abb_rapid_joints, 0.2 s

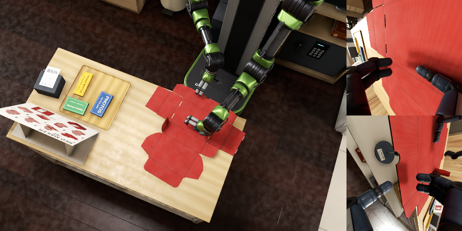R joints -45 -13 108 -7 -88 44, 417 -8 776, 77 1 -64, 64 1 77, 45, tips 0 -31 129, 12 30 130, -12 30 130. L joints -8 23 71 4 -92 -81, 600 40 796, 1 -69 -72, -1 72 -69, 45, tips 0 32 130, 12 -30 130, -12 -30 130. Torso joints 613. Base. Camera 1128 228 2548, -28 -16 -95, -52 85 1
T_ROB_R: MoveAbsJ [-45.2,-12.7,107.6,-7.3,-87.7,44.4], vmax, fine, tool0;
T_ROB_R: g_MoveTo 44.5;
T_ROB_R: Set_thumb [0.0,-31.3,129.1];
T_ROB_R: Set_index [11.5,30.3,130.4];
T_ROB_R: Set_middle [-11.5,30.3,130.4];
T_ROB_L: MoveAbsJ [-8.4,22.8,70.5,3.8,-92.5,-80.8], vmax, fine, tool0;
T_ROB_L: g_MoveTo 44.9;
T_ROB_L: Set_thumb [0.0,31.6,129.5];
T_ROB_L: Set_index [11.5,-30.4,130.5];
T_ROB_L: Set_middle [-11.5,-30.4,130.5];
Set_torso [612.8];
Set_base [0.0,0.0,0.0];

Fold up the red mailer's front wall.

T_ROB_R: MoveAbsJ [-44.9,-12.4,107.4,-7.1,-88.0,44.0], vmax, fine, tool0;
T_ROB_R: g_MoveTo 44.7;
T_ROB_R: Set_thumb [0.0,-31.4,129.0];
T_ROB_R: Set_index [11.5,30.8,131.0];
T_ROB_R: Set_middle [-11.5,30.8,131.0];
T_ROB_L: MoveAbsJ [-7.9,22.8,68.8,4.9,-90.9,-81.6], vmax, fine, tool0;
T_ROB_L: g_MoveTo 60.5;
T_ROB_L: Set_thumb [0.0,52.0,134.1];
T_ROB_L: Set_index [11.5,-30.9,130.3];
T_ROB_L: Set_middle [-11.5,-30.9,130.3];
Set_torso [612.0];
Set_base [0.0,0.1,0.0];
